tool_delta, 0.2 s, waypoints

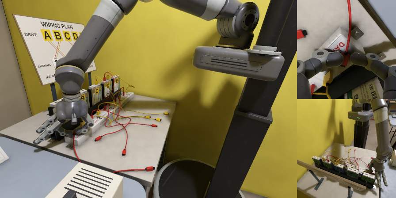R -291 408 526, -12 99 10, -90 -6 -43, 10, tips 0 -17 157, 30 125 157, 0 16 160, -30 125 157. Base. Camera 454, 3 39 92, 100 -8 0

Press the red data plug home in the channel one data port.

R501499504500500500506t500494505i500500500m500500500r500500500 B500500500
